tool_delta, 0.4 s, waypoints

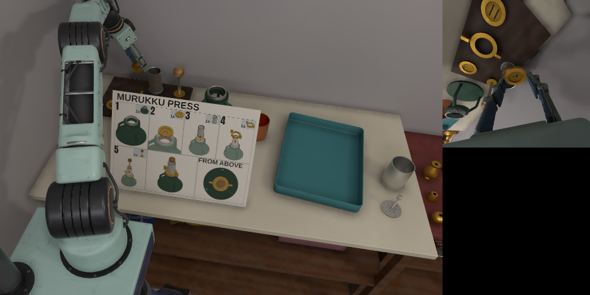R -245 819 1128, 28 92 27, -69 0 73, 56. Base. Camera 964, 5 75 67, 100 -6 0

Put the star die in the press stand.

R421365466488500472492
